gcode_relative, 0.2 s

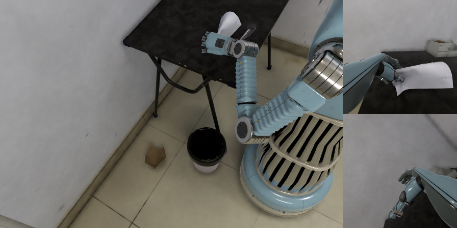R 520 -319 990, 49 86 -11, 85 -45 28, 108, tips 16 23 126, 25 155 127, 7 155 127, -11 156 122, -28 156 103. L 500 -84 831, 4 -63 -77, -100 -6 0, 0, tips 16 -85 124, 25 -99 128, 6 -97 128, -11 -92 122, -28 -94 106. Camera 106 760 1728, 35 -41 -84, -84 -53 -9

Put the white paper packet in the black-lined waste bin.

T2 G91 G1 X-2.4 Y23.0 Z5.7 A0.9 B-3.2 C-0.5 S0.0
